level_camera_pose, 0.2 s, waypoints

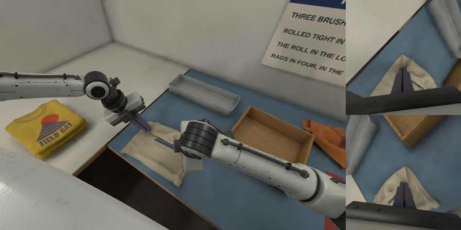R 44 492 275, -3 91 42, 5 42 -91, 2. L -102 491 372, 40 91 13, 86 -42 28, 2. Base. Head 25 48. Camera 521, 0 74 67, 100 0 0
R511623319497591542505542409002 L474623343540591513586458528002 B500500500 E500500

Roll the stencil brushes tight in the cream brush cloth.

R512620320489588547535547419003 L475620345547588507588453497003 E501500
